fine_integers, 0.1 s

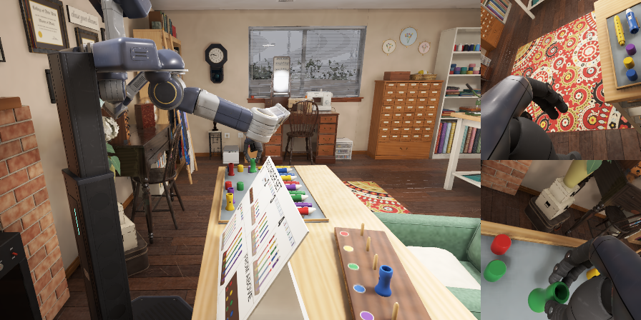R 510 -169 127, 0 0 -100, -25 97 0, 18, tips 15 28 124, 24 60 125, 6 62 125, -10 41 57, -21 40 52. L 442 250 332, 0 0 -100, -94 34 0, 49, tips 15 -15 124, 24 -79 125, 6 -79 125, -10 -40 66, -22 -39 59. Base. Camera -404 -1007 496, 68 68 -29, 71 -71 -1
50994,-16888,12750,3969,-31151,-39,1776,1509,2833,12423,2397,6022,12529,609,6197,12548,-951,4087,5710,-2124,3984,5220,44230,25019,33152,-18016,25712,-8,4950,1513,-1475,12418,2361,-7941,12542,609,-7908,12516,-999,-4005,6606,-2163,-3871,5924,0,0,0

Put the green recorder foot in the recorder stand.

51008,-16963,13693,3951,-31129,-67,326,1659,4576,11881,2248,5225,12258,538,5292,12184,-1051,4176,5634,-2088,3989,5222,44234,25015,33141,-18016,25711,-6,4987,1527,-1454,12418,2359,-7978,12542,680,-7916,12512,-1032,-4016,6602,-2138,-3865,5915,9,5,3
